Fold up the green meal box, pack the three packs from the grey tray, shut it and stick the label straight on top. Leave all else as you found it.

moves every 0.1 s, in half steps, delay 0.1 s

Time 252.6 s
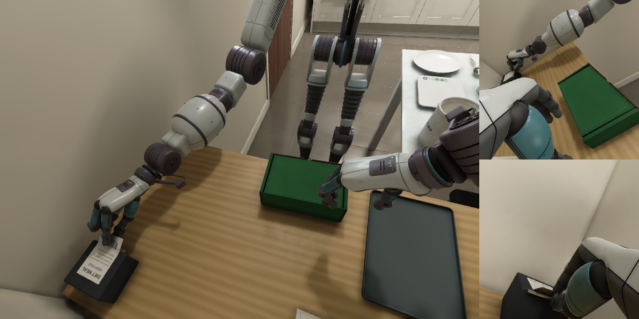C552 R396640305458564435456423453000t521547653i525566656m508554593e493614446 L550621310506600498596494471070t521487653i530397655m506397654e666561358

Rt500503500
Rt500504498i501494498m500500499
Rt501508497i502489496m500499496
Rt501511496i502486495
Rm500500496
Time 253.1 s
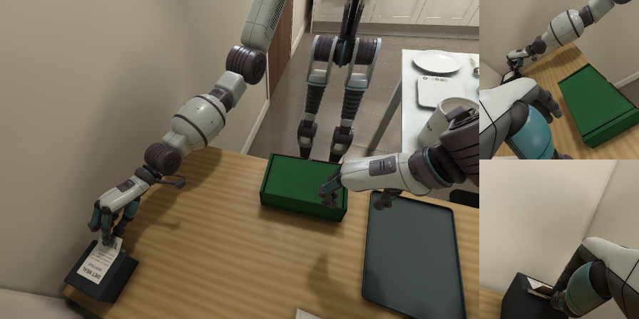C552 R396640305458563435456423453000t521548653i525565655m508554590e493614446 L550621310506600498596494471070t521487653i530397655m506397654e666561358

Rm500500496
Ri502488496m500500496
Rm500500496
Rm500500496
Rm500500496
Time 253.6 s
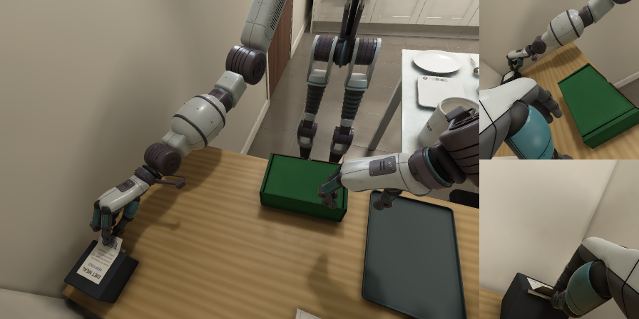C552 R396640305458563435456423453000t521548653i525565655m508554584e493614446 L550621310506600498596494471070t521487653i530397655m506397654e666561358

R499492498m500500496 Lt500496500i500504500m500503500
R499474496 Lt500492500i500507500m500507500
R499456496m500501497 Lt500489500i500510500m500510500
R499444498t501509497i501491497 Lt500489500i500511500m500511500
R500438500t501508497i501492497m500502498 Lt500490500i500511500m500511500
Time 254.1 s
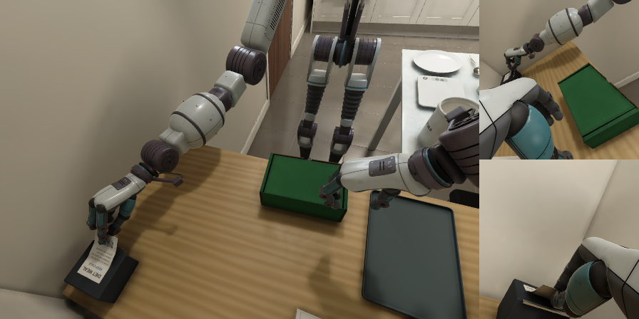C552 R395633304458563435456423453000t521549653i525564655m508555579e494614445 L550621310506600498596494471050t521477653i530407655m506406654e666561358

R500426500t501504499i501496499m500501500 Lt500491500i500511500m500511500
R508418500502498499500m500500501 Lt500492500i500505500m500510500
R523420500506498498500m500499502 Lt500493500i500505500m500505500
R555434502513498496500m500499502 Lt500498500i500503500m500503500
R596454507523498493500t501505498i500495498 Lt500497500i500503500
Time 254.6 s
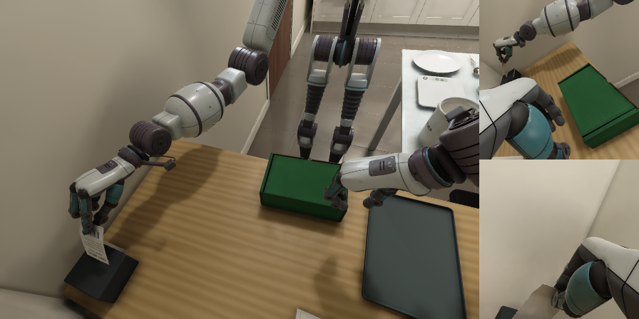C552 R400615304460567437455426450000t521548653i525564655m508555580e498615444 L550621310506600498596494471027t521466653i530418655m506418654e666561358

R626470511529498491500e563534502 Lt500499500
R638476509532498488500t501506498i501494498e523528522 Lt501494499i500504499m500503499
R640476509534498488500t501507498i501492498m500501499e479514535 Lt500499500i500501500m500501500
R640478509534496488500t502508498i502491497e449498534 Lt500498500i500502500
R641484512532496488500t502510497i502490496m500501498e440488528 Lt500502501i500498501
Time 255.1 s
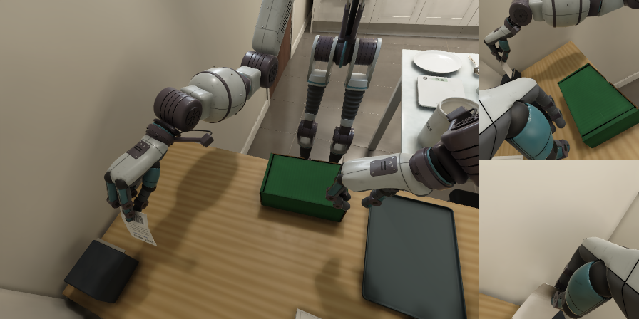C552 R434608308467584456451445432000t521548653i525563655m508556580e502621449 L550621310505600498596494471022t522463653i530421654m506420654e666560358

R642488514528496490500t502512496e444484521 Li500499500m500499500
R638496522521496492500t502513496e478500517
R627502533507496496500e516526526
R617512544494496500500t502512496e529546550
R611516553484496503500e518550574
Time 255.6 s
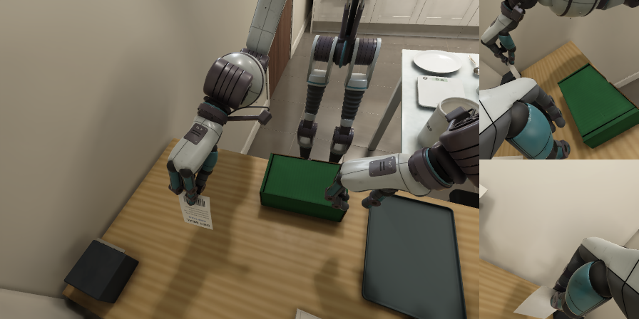C552 R467608315471589465451454426000t522547653i526562654m508556579e500624457 L550621310506600498596494471024t522465654i530420654m506420654e666561358

R608516556478498504500e522552583
R609520557475498505500
R609524557475498507500e557558585
R611524557476498509500e534544586
R610522555475498507500e533536584
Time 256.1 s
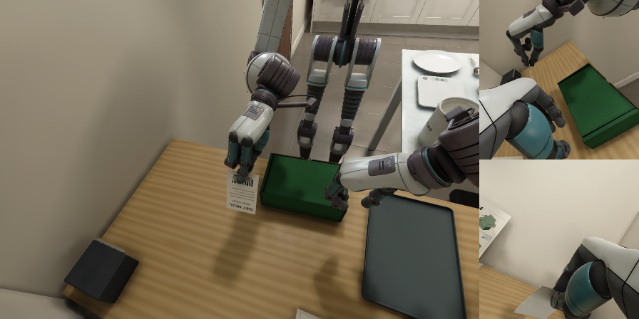C552 R493611329467578447455438436000t522547653i526561654m508556579e508637478 L550621310506600498596494471024t522465654i530420654m506420654e666561358

R608522556475498507500e545536583
R609524558475498507500e536528579
R611526557475498507500e537526577
R600520550477498507500e543522569
R585520540481498506500e524512551
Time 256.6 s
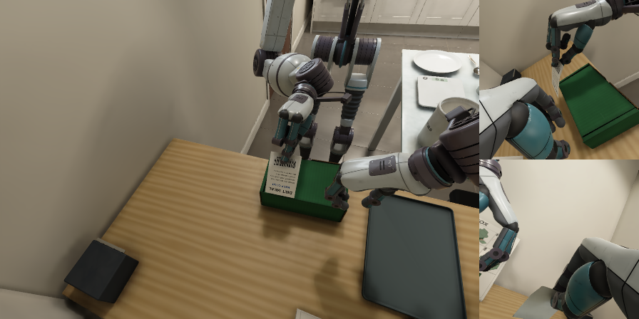C552 R519615342464563432460423451000t522547653i526561654m508556579e518644497 L550621310505600498596494471024t522465654i530420654m506420654e666561358

R555514525487498506500e491500528
R524508512e482496510
hold
Rt503510497i500498499
Rt502507498i499500500
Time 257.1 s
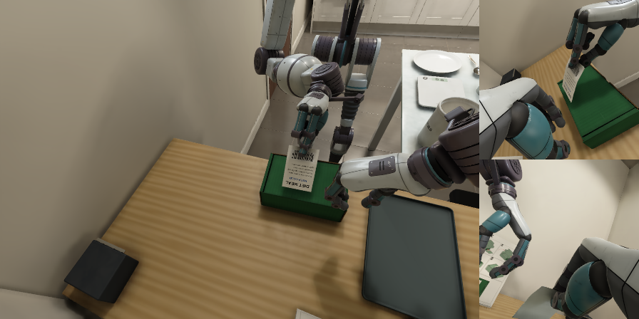C552 R526617346462558428462419455000t522547653i526561654m508556579e517645500 L550621310506600498596494471024t522465654i530420654m506420654e666561358

Rm500500501
Rt502508498m500499502
R500512500496500499500 L488504510
R501528502489502497500 L468512524
R504544507487502498500i500497499m500500501 L440522543
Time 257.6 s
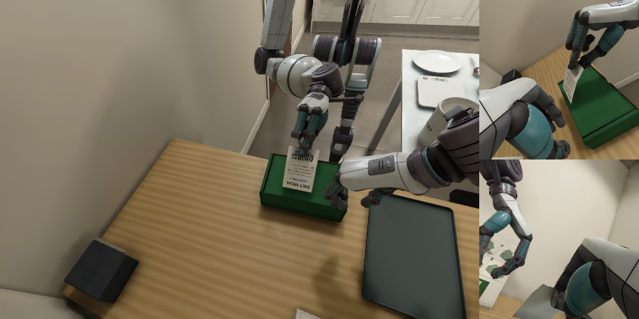C552 R526619346463556426461418457000t522548653i525563655m508555581e519645502 L548622312505600498596494471024t522465654i530420654m506420654e665561358

R504546513487502498500 L419530557500502500500
R505542515t502506498i500498499 L414528563e445514498
R506540519496500499500 L425528556e451510498
R505536517 L450516536
R507536517t502507498e496500520 L478510519
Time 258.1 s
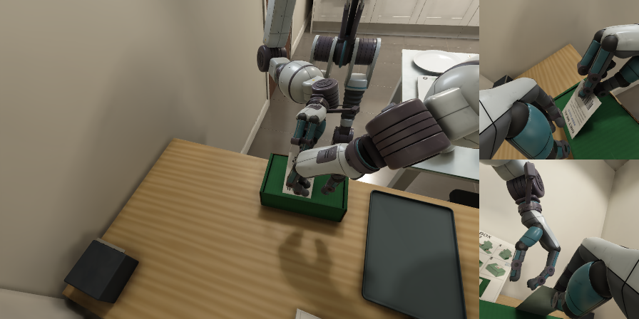C552 R528629349463552423460416463000t521547653i525562654m508555581e521646509 L529628325506600498595494471024t522465654i530420654m506419654e653565357

R506532513 L492508509
R505530511 L488514516
R502526508 L479528527500502500500
R499514504 L474532533
L476528526
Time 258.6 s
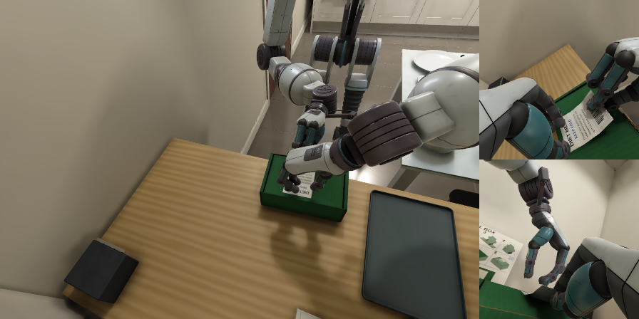C552 R529635352463551423460416463000t521547653i525562654m508555581e521646512 L525633330506600498595494470024t522465654i530420654m506419654e650568358

L486528517
L495526510
L497524505
L498518501
hold
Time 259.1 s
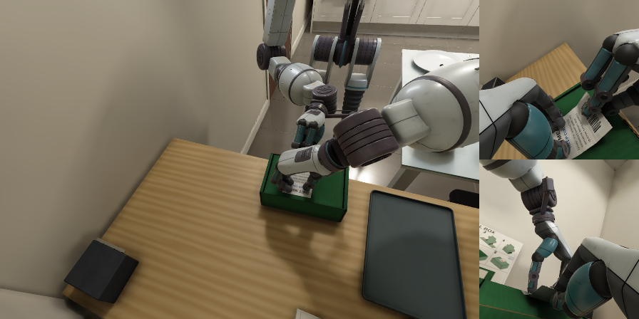C552 R529635352463552423460416463000t521547653i525562654m508555581e521646512 L523639332506600498595494470024t522465654i530421654m506420654e649571359

hold
hold
Li500498501
R500500500 Lm499499501
hold
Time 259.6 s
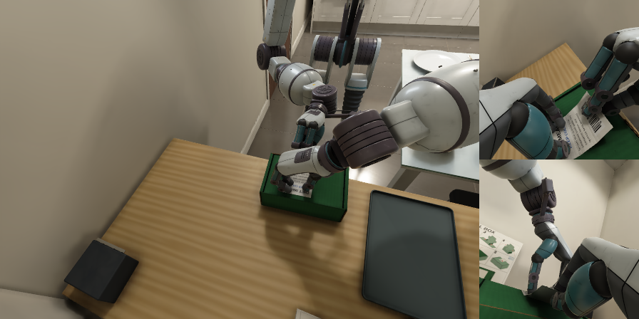C552 R529635352463552423460416463000t521547653i525562654m508555581e521646512 L523639333505600498595494470024t522465654i530421654m506420654e649571359

R500498500 Li500497501
R498496501 L502506499m500499501
hold
Rt502509498i500498500
Rt502508498i500499500m500500499 Li500496501
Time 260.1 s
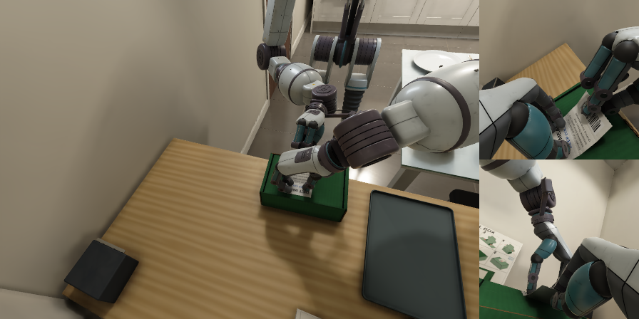C552 R528635352463552423460416463000t522547653i525563655m508555581e521646512 L523639333505600498595495470024t522465654i530421655m505420654e649571359

hold
Rt501504499m501500500 Lm500498501
Rt500501500i500498500m500500501 L499506502
Rt500499500i500499500 L497506505
Rt500499500i500501500
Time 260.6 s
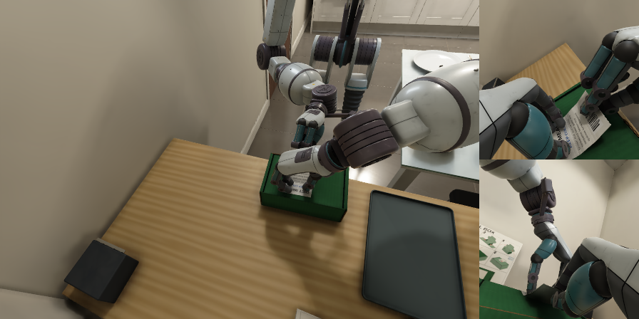C552 R529635352463552423460416463000t521548653i525565655m509555581e521646512 L523639333505600498595495470024t522465654i530421655m506420654e649571359

R501500502t501499500 Li500495501
R505500515t501499500 Lm501498501
R507500531t501497500i500503500
R509496543t500493499i499508500m500499503
R505488546t500490499i499512500m500499507 Li500496500m500498501
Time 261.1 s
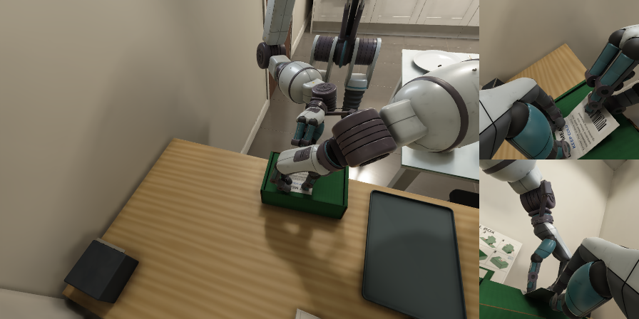C552 R529635357463552423460416463000t522542654i525568655m508555582e521646517 L523638333505600498595495470025t522465654i530419655m507419655e649571359

R491472548500496500500t500491499i499509500m500500507e470490546
R475458551500492500500t499493499m500500506e444482552 Lm499499500
R460444554500486500500t499497499m500499504 Li499497501m499501499
R455442551500484500500m500500503 Li499499501
R456444542500486500500t500501500m500500503
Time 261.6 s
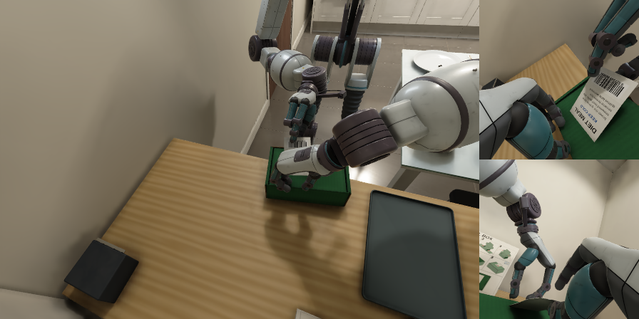C552 R523625369469552420463416460012t521533652i524577655m509554591e508641530 L523639333505600498595495470025t522465654i530419654m506419655e649571359

R466456533500490500500t500502501 L502506499i500499501
R480474518 L506506513
Rt500503501 L513508530e518496499
R500500500 L517508543
Rt500503500 L518508547
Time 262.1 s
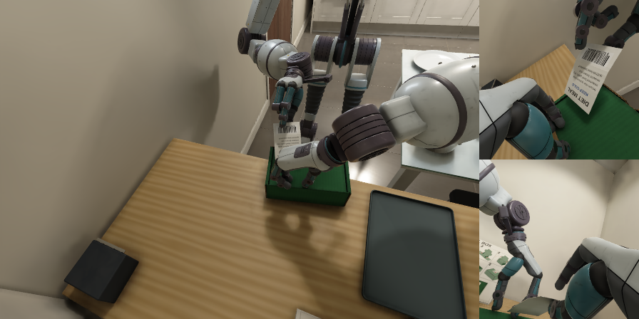C552 R519619374473552419465416458010t521535653i524577655m509554593e500637534 L524639338505600498595494470025t522465654i529420655m505419654e652570359

L517508549
L517508549
L518508547
L517506545502502499500i501498500
L515506537504502507500
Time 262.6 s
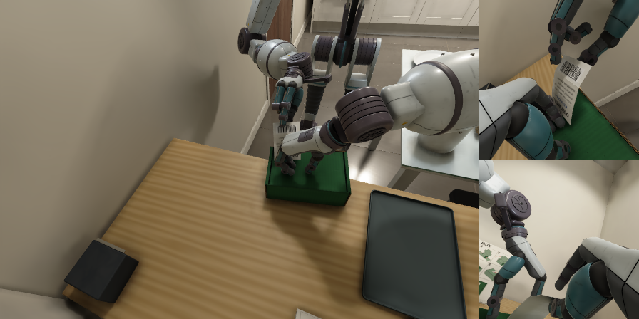C552 R519619374473552419465416458008t521537653i524577655m509554593e500637535 L528639349505600498595495470025t522465654i529420655m505419654e658572360

L513506523506500515500
L506504498505500515500
L498504480503500510500i500501500e506506505
L489504464e487500498
L484504455502500501500i500502500e478498496
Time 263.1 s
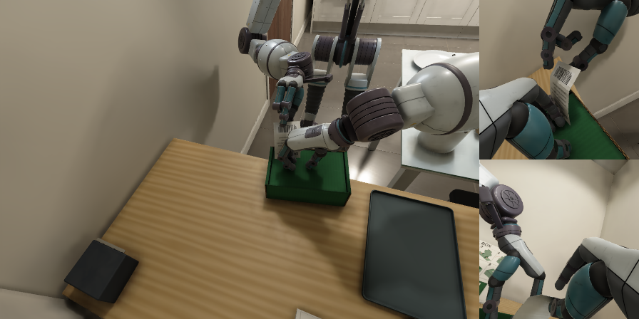C552 R519618374472552419465416458008t521537653i524577655m509554593e500637534 L528639349496600500595504470024t523464653i530419655m505419654e662574362

L483504451t497500500
R499500498500498500500 L485504450
L486506452t496501500
L486506452t495502500
L486506452
